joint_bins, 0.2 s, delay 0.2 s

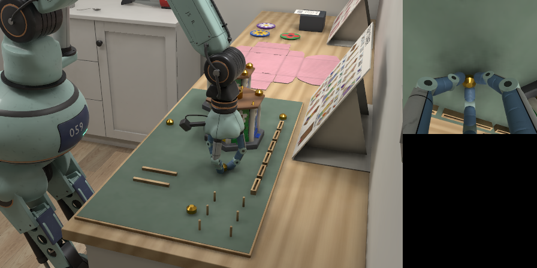R joints 6 42 98 2 32 -93, 502 -51 24, 0 0 -100, 7 100 0, 16, tips 0 -17 146, 13 8 146, -14 8 146. Torso joints 286. Base. Camera 767 -1017 634, -28 84 -46, 95 32 0

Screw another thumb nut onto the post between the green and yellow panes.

126 112 130 124 142 79 2 128 128 128 128 128 128 128 128 128 128 128 128 128
